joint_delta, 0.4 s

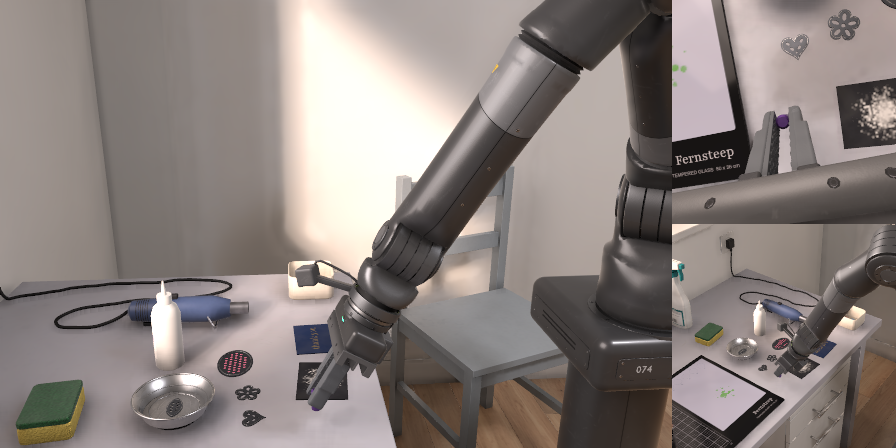R joints 38 38 -39 127 -58 -13 -96, 190 -526 792, 1 -50 -87, -100 -3 0, 12. Camera 850 -554 1228, -95 7 -30, 8 100 0

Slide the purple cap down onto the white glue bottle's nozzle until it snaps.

R656409631473169584735488
